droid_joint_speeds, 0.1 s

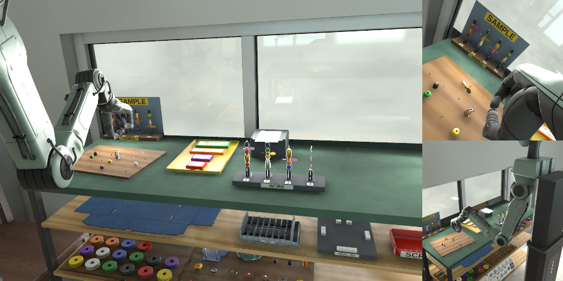R joints -16 10 111 -7 -81 11, 620 148 93, 5 2 -100, 100 7 6, 0, tips 22 43 128, 25 68 130, 8 52 81, -13 50 72. Torso joints 672. Base. Camera -364 -591 466, 88 35 -32, 35 -94 -6

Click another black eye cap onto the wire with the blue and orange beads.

[0.54, -0.10, 0.21, 0.35, -0.08, -0.47, 1.00, 0.000, 0.000, 0.000, 0.000, 0.000, 0.000, 0.000, 0.010, -0.007, 0.000, 0.000, 0.000, 0.000, 0.000, 0.000, 0.00]
